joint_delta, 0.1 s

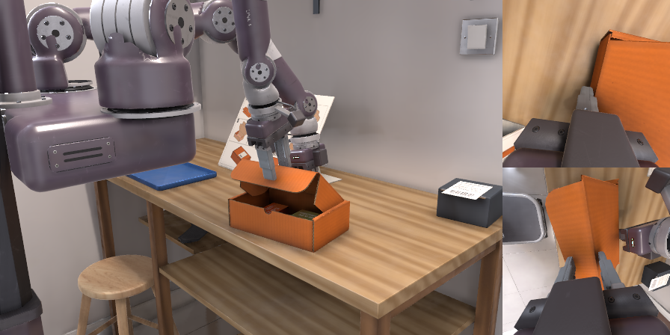R joints -26 32 28 106 60 -4 -136, 422 -27 164, 26 6 -96, 94 20 27, 46. L joints -17 87 -13 68 15 34 -73, 562 -1 60, 4 -17 -99, -98 -21 0, 0. Torso joints 851. Base. Camera -207 -747 428, 59 76 -26, 78 -62 -3

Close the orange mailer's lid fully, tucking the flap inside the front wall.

R502504544452482500517500 L500500500501501500499500 B500500500
